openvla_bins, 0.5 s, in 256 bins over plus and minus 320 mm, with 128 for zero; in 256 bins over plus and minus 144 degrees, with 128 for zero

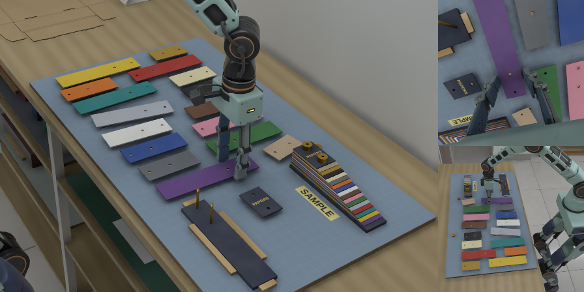R 26 30 1386, -6 80 60, -53 -53 66, 55. Base. Camera 894, 5 -80 -60

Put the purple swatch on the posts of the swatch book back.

128 129 128 128 128 128 86 128 128 128
